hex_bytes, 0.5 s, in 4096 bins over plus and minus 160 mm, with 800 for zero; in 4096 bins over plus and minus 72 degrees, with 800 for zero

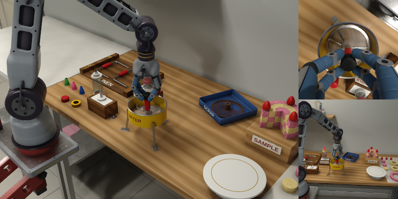R -25 675 1092, -1 100 0, -98 -1 21, 12, tips 18 -14 146, 18 14 147, -18 14 147, -18 -14 146. Camera 853, -1 54 84, 100 2 0

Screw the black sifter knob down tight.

8018027FC7FF7FD7D9FFF8008917C680072C7A580073779F8008D07AF
